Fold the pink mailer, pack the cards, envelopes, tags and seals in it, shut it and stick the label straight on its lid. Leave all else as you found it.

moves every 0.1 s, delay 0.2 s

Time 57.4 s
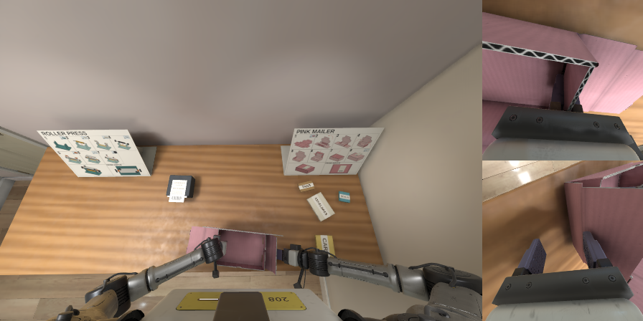C568 R542711222436576506424436507065e633624214 L473724229500600500400500509003e403649199 E500569

R471496503499500492500
R469499503498500488500
R474503503498500481500e469528511
R482504502498500476500e465528513
R491506501497500472500
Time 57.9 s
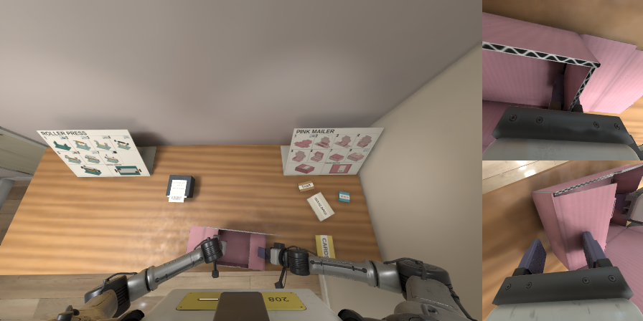C568 R527709224445583505417445508065e625633216 L473724229500600500400500509003e403649199 E500569

R496508500497500471500
R499506500498500481500
R500504500499500492500
R501502500
hold
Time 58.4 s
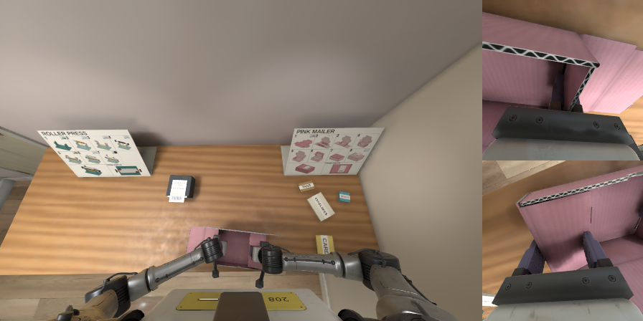C568 R522711224486599501401486509065e608645221 L473724229500600500400500509003e403649199 E500569

R502502500500500500465
R504506500500500497500
R507510499499500493500
R510511499499500492500
R509510499499500493500
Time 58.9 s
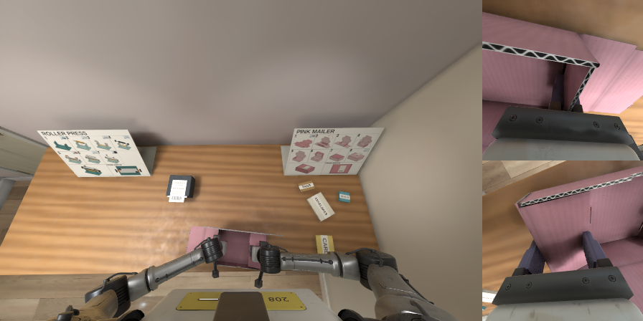C568 R522713224490599501401490509061e606646221 L473724229500600500400500509003e403649199 E500569

R508511499499500495500
R505512500499500496500
R501514500500500497500
R502514500500500496500
R504511499499500493500e490504504
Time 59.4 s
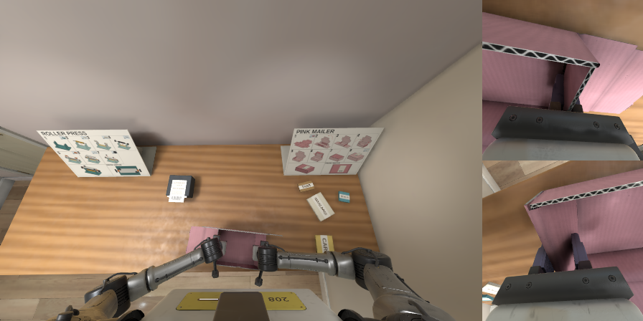C568 R526717224500600500400500509031e604647221 L473724229500600500400500509003e403649199 E500569

R506508499499500491500e490505505
R506504500499500493500
hold
hold
R506503500500500497490
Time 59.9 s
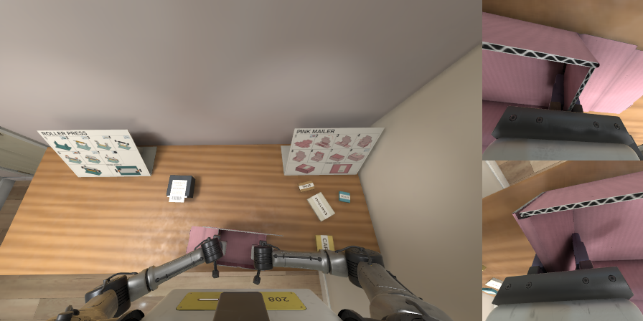C568 R527720224510600499401510509032e601649222 L473724229500600500400500509003e403649199 E500569

R508503499500500497490
R509502499500500497490
R511502499500500497490
R510502499500500498490
R509501499500500500490
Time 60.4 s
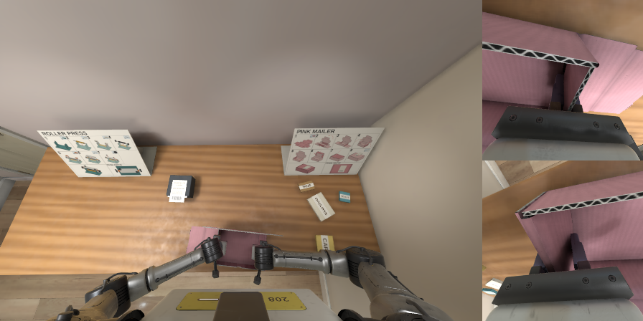C568 R528720224508600499401508509025e602648221 L473724229500600500400500509003e403649199 E500569

R507501499500500502490
R504501500500500503491
R503501500500500504500
R500501500500500504500
R500501500500500502500
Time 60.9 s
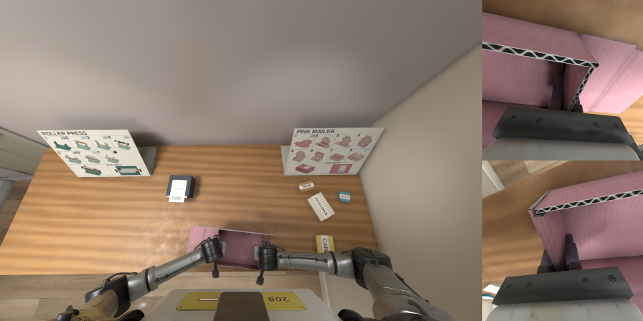C568 R529719223501600500400501509009e606646221 L473724229500600500400500509003e403649199 E500569

hold
R501501500500500501500
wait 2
R501505500500500500500
R501510500
R500513500500500500500
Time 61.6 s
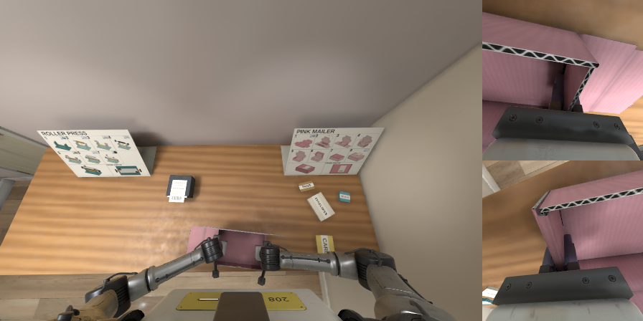C568 R529719223499600500400499509009e607646220 L473724229500600500400500509003e403649199 E500569

R500515500
R500515500
R501514500
R501514500
hold
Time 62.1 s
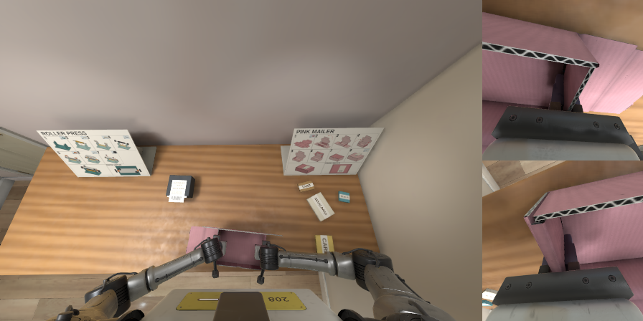C568 R529722223500600500400500509010e605647220 L473724229500600500400500509003e403649199 E500569

hold
R500511500 L500508500500500500527
R500509500 L500507500
R500508500
L500506500
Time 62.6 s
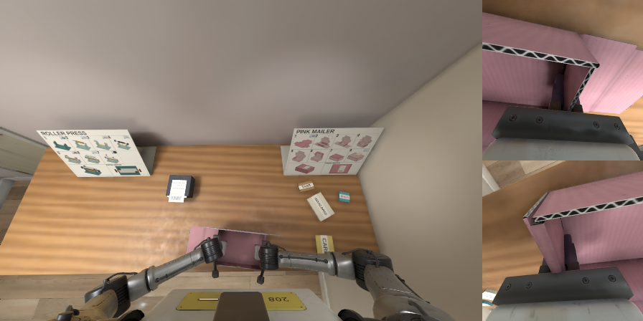C568 R529722223500600500400500509009e605647220 L473724229500600500400500510003e403649199 E500569

L499505500
L498502500
L498494500e497498503
L497483500e494496502
L497465500e489494500
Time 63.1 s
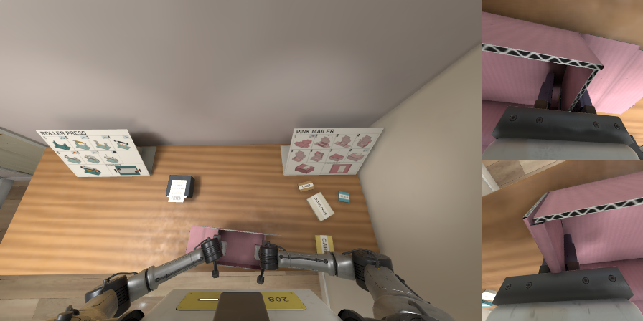C568 R529722224500600500400500509009e605647220 L473723229501600500400501510030e402648199 E500569

L494453500e485491499
L479455502e474484500
L462466503e463476501
L448489504e456470501
L443511505500500499500e457466502
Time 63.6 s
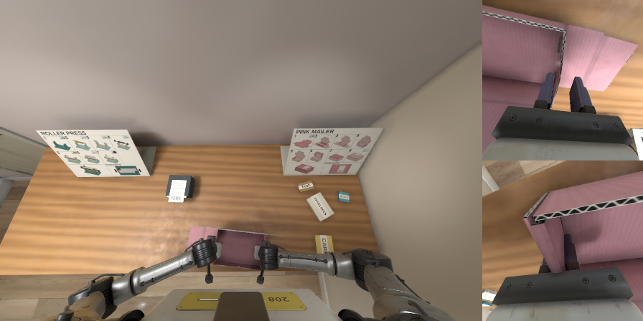C568 R529723223500600500400500509009e605647220 L465703229500600500400500509030e391642199 E500569

L445527505500499497500
L452534505500499495500
L466534503499500495500
L477530503500500496500
L490526501
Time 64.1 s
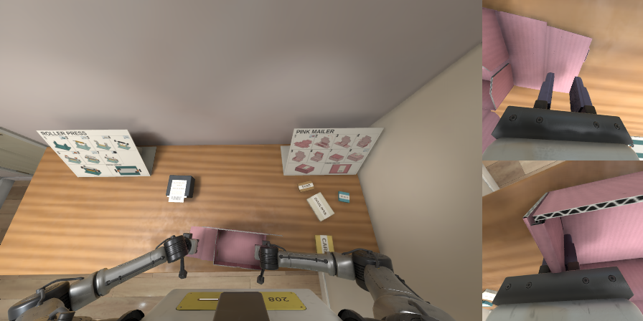C568 R529723223500600500400500509009e605647220 L442714231505600499401505509030e376629200 E500569

L497522500500500499500
L503514499
L505506500
L507502499
L510502499
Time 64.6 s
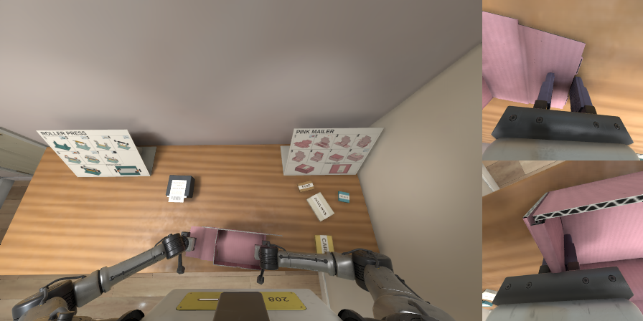C568 R529723223500600500400500509009e605647220 L439725232508600499401508509030e377631200 E500569

L509499499500501497500
L509497498500501494500
L509494498506501489500
L509492498511499484500
L509490499509496483500
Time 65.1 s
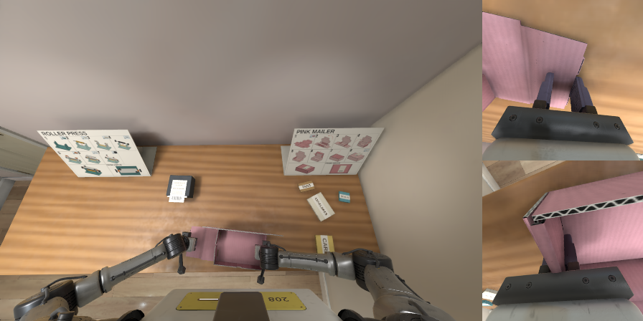C568 R529723223500600500400500509009e605647220 L440724232511599500401511510032e377631200 E500569

L509490500502494484500
L510490500493496485500
L512490499486501486500
L512490499484504486500
L514489499486505486500
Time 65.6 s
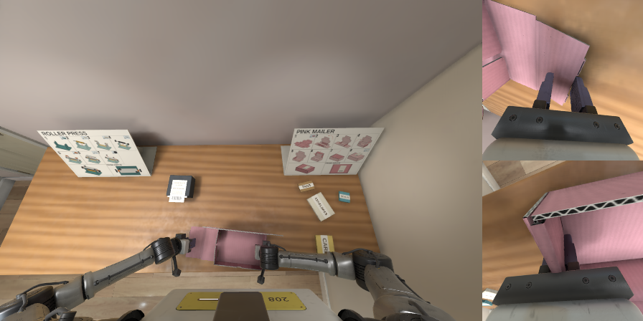C568 R529723223501600500400501509010e605647220 L440719232535594501406535505032e370622202 E500569

L515489498496504487500
L515491497505501488500
L513496496506499492500
L510500498
L505501500
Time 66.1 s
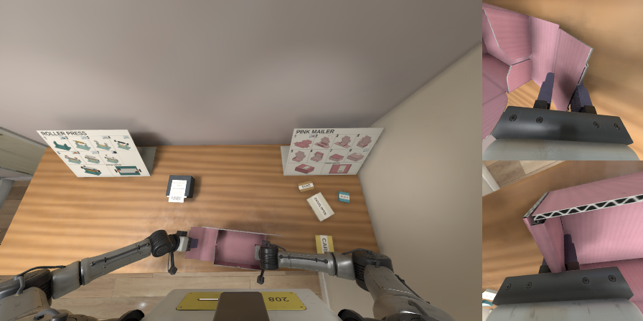C568 R529723224500600500400500509009e605647220 L446715231552585494415552507030e367620209 E500569

hold
L500500499
hold
L500500499500500500470
hold
hold
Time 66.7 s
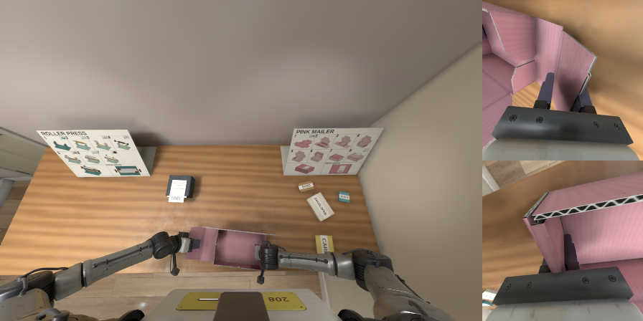C568 R529723224500600500400500509009e605647220 L448715231553585495416553507030e368621208 E500569

L499500500
hold
hold
hold
hold
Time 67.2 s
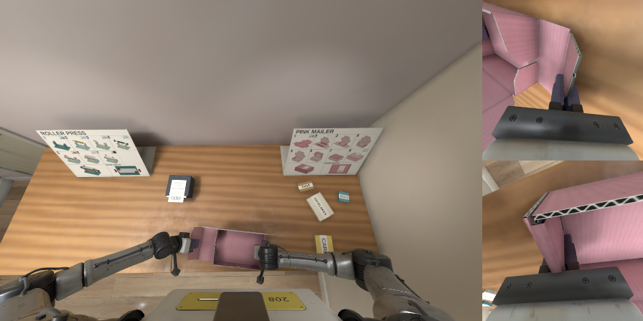C568 R529723224500600500400500509009e605647220 L449715231554584495416554508003e368621208 E500569

L495500501500500504500
L501495499501500512500
L507490498502500520500
L511484498502500523500
L513481499502500521500e517519494
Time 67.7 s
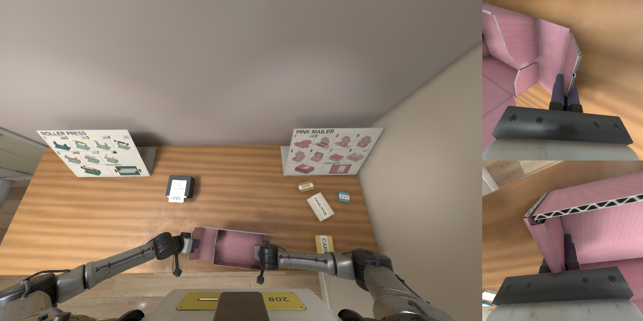C568 R529723224500600500400500509009e605647220 L450713231541591496409541508002e371624204 E500569

L516480499502500517500
L517480499501500514500
L519481498501500509500
L520484498501500506500
L522487498500500504500
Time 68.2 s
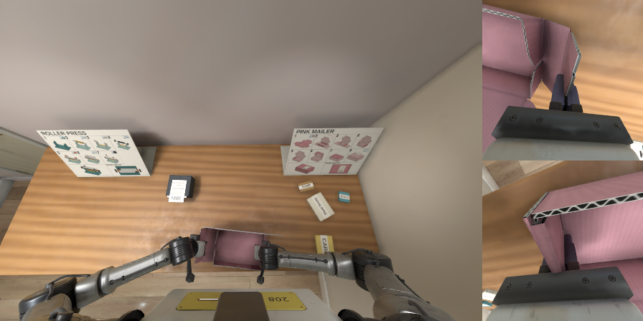C568 R529722224500600500400500509009e605647220 L458704230514599499401514509002e378631202 E500569

L523489498500500503500
L522492498500500503500
L519495498500500504500
L512498499
hold
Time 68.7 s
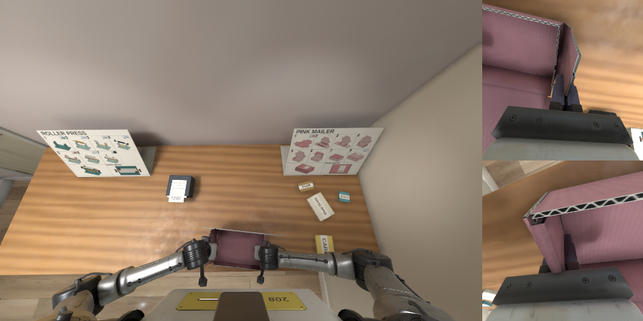C568 R529722224499600500400499509009e605647220 L469698229506600500401506509002e391642201 E500569

L500500500
hold
L500500500500500499540
L496501500500500497540
L490501501499500494540
L483499502499500489540
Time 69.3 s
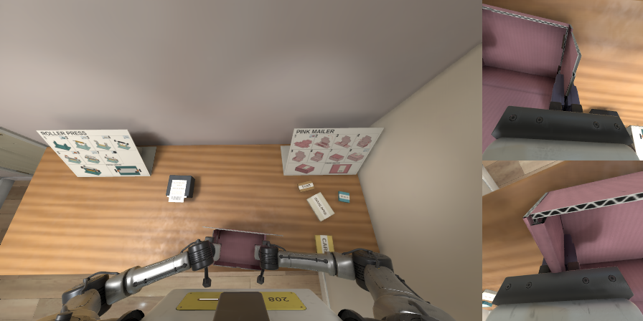C568 R529722224499600500400499509009e605647220 L471698229505600500401505509002e392643201 E500569

L478498502498500484540
L474501502498500480540
L472504502497500478540
L468498503498500478536
L464491504498500480500
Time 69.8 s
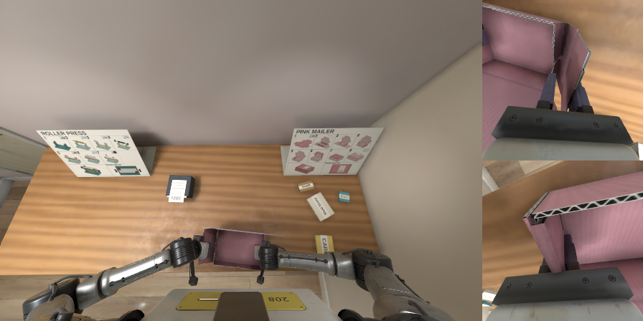C568 R529722224500600500400500509009e605647220 L461698230531595497405531509034e373626202 E500569

L460494504498500483500
L460503504499500486500
L462516505500499491500
L468526504500499495500
L487532501
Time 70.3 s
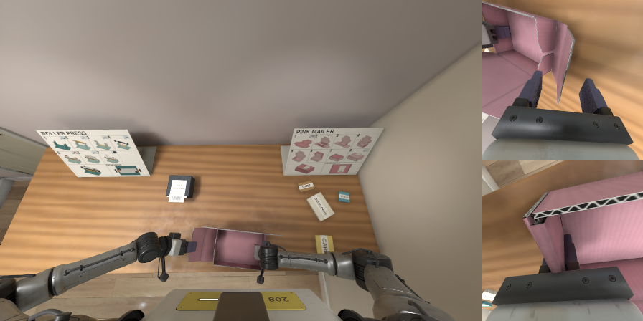C568 R529722224500600500400500509009e605647220 L444697231557582494418557508065e360607208 E500569

L506533499499500499500e514525506
L526527497499500499500
L536518496500500499500
L543505495500500498500
L543494495500500497500
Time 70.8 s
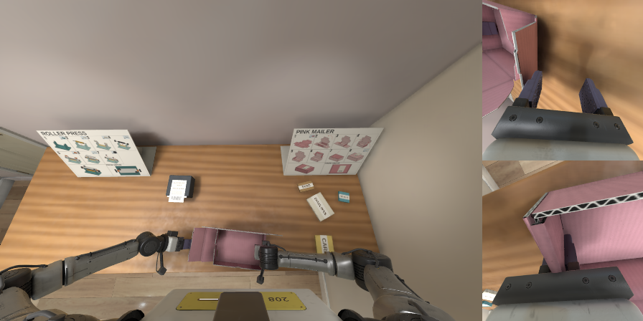C568 R529723224500600500400500509009e605647220 L442713232562579494422562507065e366617211 E500569

L543490495
L541490495
L537492496500500502500
L532494497500500504500
L532496496501500508500
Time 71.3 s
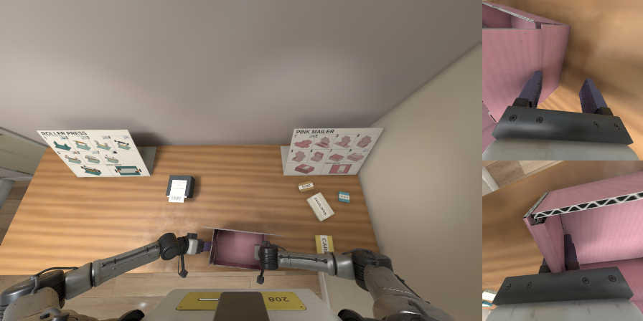C568 R529723224500600500400500509009e605647220 L464710229564577494423564507065e374628205 E500569

L533500496501501512500
L525503496502500519500
L518504498503500525500
L510507498503500529500
L504508500503500529500
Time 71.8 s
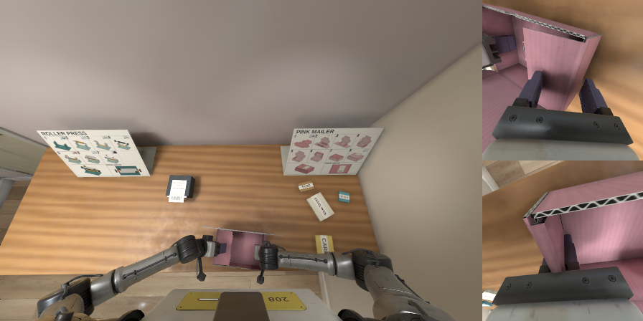C568 R529723224500600500400500509009e605647220 L477709228549587495413549508065e386638199 E500569

L503507500502500518500
L502503500501500506500
hold
hold
L498506501500501503464
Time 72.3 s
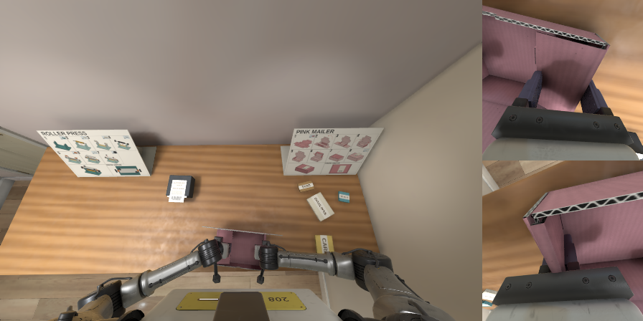C568 R529723224500600500400500509009e605647220 L480711228513599499401513509066e401647196 E500569

L495510501500501507500
L493512501500500508500
L491510500501500507500
L493511500501500505500
L496512499500500503500
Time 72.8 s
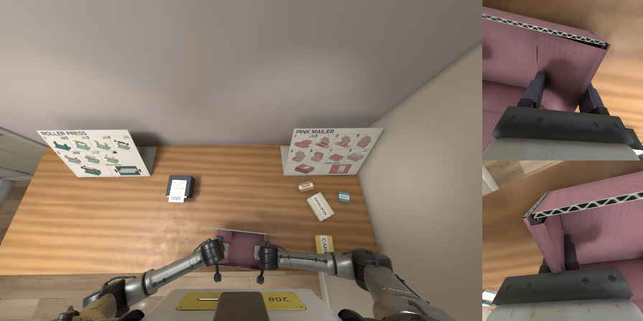C568 R529723224500600500400500509009e605647220 L477715228504600500400504509049e403649196 E500569

L499513499500500502500e504504504
L501513498500500504500
L499511499501500507500
L497508499501500509500
L497505499501500507500
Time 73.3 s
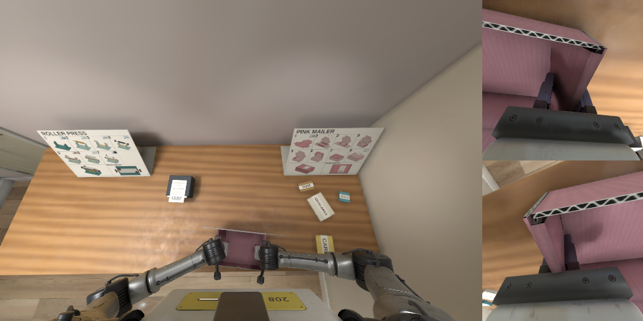C568 R529722224500600500400500509009e605647220 L475719229497600500400497509031e405649197 E500569

hold
hold
L497504499500500502490
L495503499500500502490
L493503499500500502490
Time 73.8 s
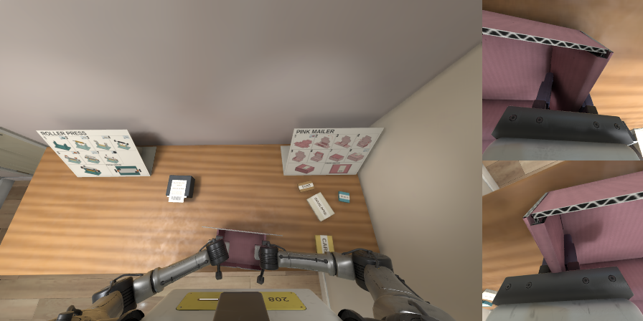C568 R529722224500600500400500509009e605647220 L474720229489599501401489509033e407650198 E500569

L492502499
L493502499500500503490
L493502499500500501490
L495502499499500499490
L498502499499500497491
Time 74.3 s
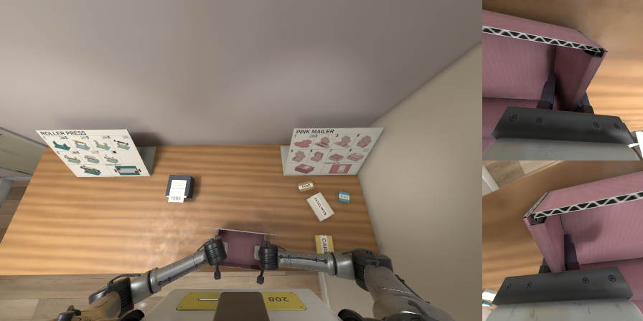C568 R529722224500600500400500509009e605647220 L473719229493600501401493509022e405649197 E500569

L499502499499500496500
L502501499499500496497
hold
L502501499500500499500
hold
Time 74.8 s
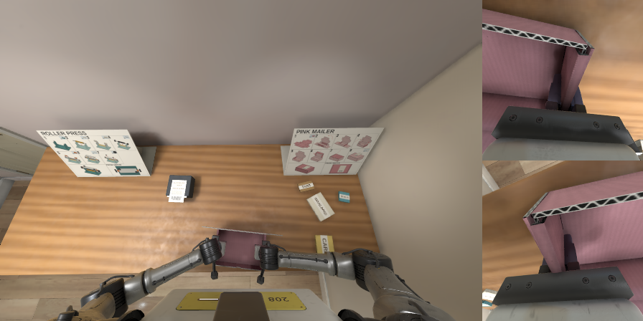C568 R529722224500600500400500509009e605647220 L473719229500600500400500509009e402648197 E500569

hold
L502505499
L502510499500500500500
L502514499
L501517499
L501519498
L501519498
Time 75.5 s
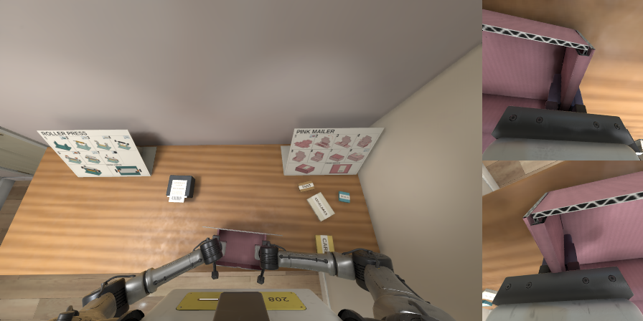C568 R529723224500600500400500509009e605647220 L473721229499600500400499509010e403648197 E500569

hold
L501515498
hold
hold
R501502499e500499503 L501505498
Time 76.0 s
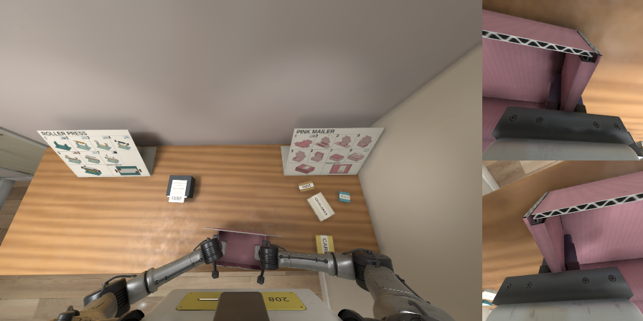C568 R529722224500600500400500509009e605647220 L473722229499600501400499509009e403649197 E500569

R501496501 L501497499
R501493508500499500500 L501494504499499499500
R500493518500498500500 L501493512499498500500
R500496531500496500500 L500496522500496500500e502501513
R501499538500495500500 L501499527500495500500
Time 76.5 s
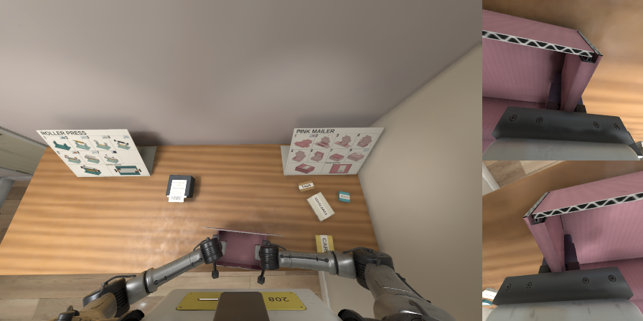C568 R529720225500600500400500508010e606646223 L473720230500600500400500508009e403649198 E500569

R500500541500495501500 L501500530500495500500
R500501539500496501500e497495525 L501501528500495500500
R500505529500497500500 L501505521
R500509519500498500500 L501509514500498500500
R500507508 L500507505
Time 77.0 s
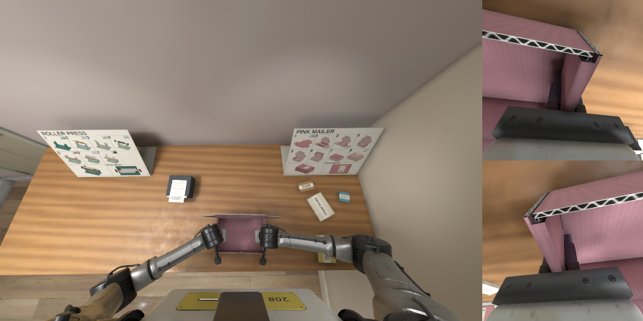C568 R529720244500600500400500499009e604644234 L473720244500600500400500499009e406651205 E500569

R500503502
hold
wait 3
R500501500500500500540 L500501500500500500527
R500500500500500500540 L500500500
R500499500500500500540 L501499500
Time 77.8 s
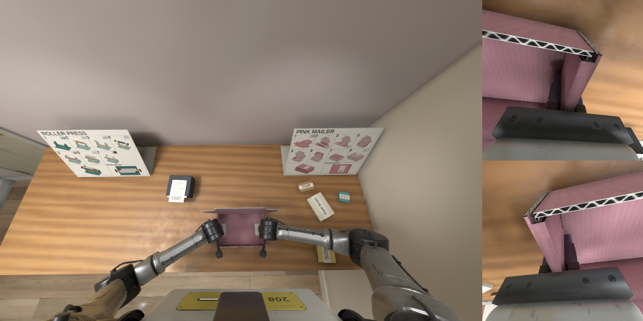C568 R529722248500600500400500497009e604644235 L473722247500600500400500497009e407651206 E500569

R500499500500501500540
R499498500500501500540 L500499500
R500497500500500500540 L500497500
R500490500500500500540 L499491500
R501480500500500500540 L500483500
R500464500500500500540 L500469500
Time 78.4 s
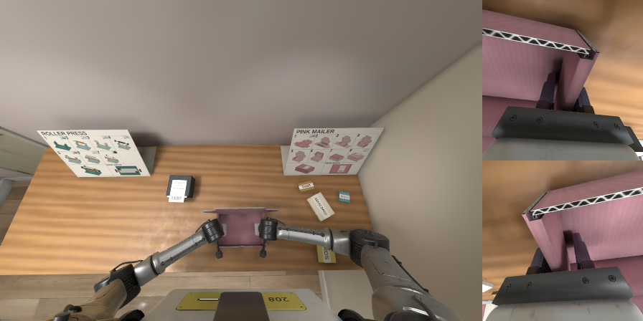C568 R529720248500600500400500498044e604644235 L473720246500600500400500497035e406651206 E500569

R503453498500500500540e515489506 L499457500500501500500
R517458489500500499532e525484499 L493452500500507500500
R534473479e535479488 L486456499500515500500
R548492472500501500500e543474478 L480470497499522500500
R555505472e545469475 L476483497499527500500
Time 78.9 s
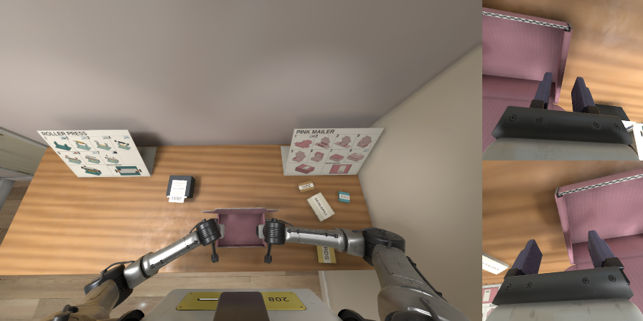C568 R536701244500600500400500498089e615637235 L470700246500600501400500508036e399647207 E500569

R559510478500501500500e543464477 L474489498500530500500
R560510483 L473489498500530500500
R562511486500501500500 L473490498500530500500
R562511486 L474490497500530500500
R561511486500501499500 L475490497500528500500
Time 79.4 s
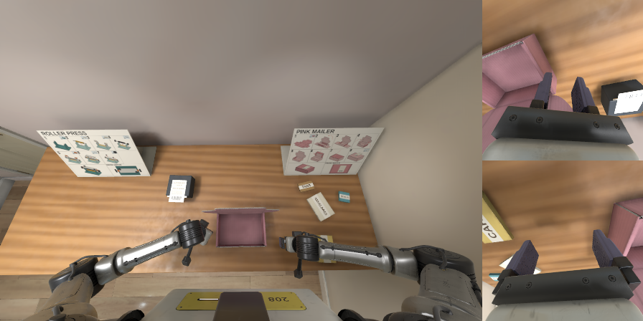C568 R566705233499600500400499500094e637618223 L457692245500600500417500556036e382635214 E500569

R560510486 L477491497500525500500
R558509487500501500500 L482494498500519501500
R554509488 L488496499500513500500
R542507491500501500500 L494498500500507500500
R529505493
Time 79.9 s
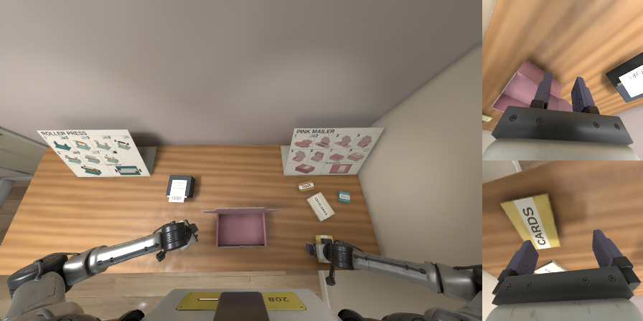C568 R594710227500600500400500501094e646603217 L447688243500600500445500583036e372625217 E500569

R515503497
R506501499
R500500500
hold
R500502500
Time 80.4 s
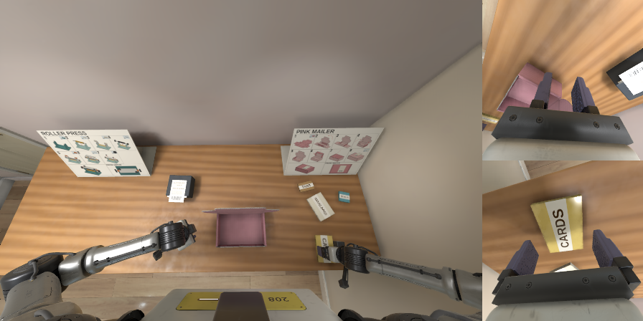C568 R605711224500600500400500502094e649596215 L446688243500600500448500585036e371624217 E500569

R501510501e497507505
R502518501
R502522502
R502521500
R501519500
